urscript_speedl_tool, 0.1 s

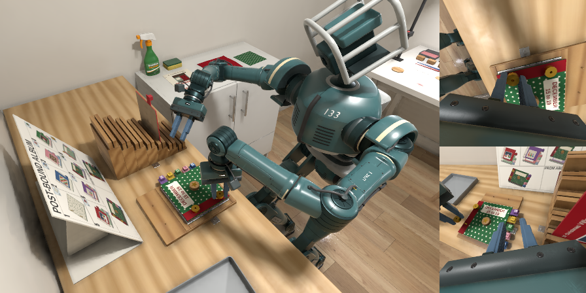R -124 605 720, -34 58 -74, -91 0 41, 28. L 16 674 537, 0 100 0, -99 0 -16, 24. Base. Camera 749, 2 67 74, 100 -2 0

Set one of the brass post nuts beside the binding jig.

speedl(in_tool([0.000, 0.000, 0.000, 0.00, 0.00, 0.00]), a=5) # right
rq_move(190) # right
speedl(in_tool([0.044, -0.042, 0.005, -0.01, -0.01, 1.82]), a=5) # left
rq_move(208) # left
set_base([0.000, 0.000, 0.00])
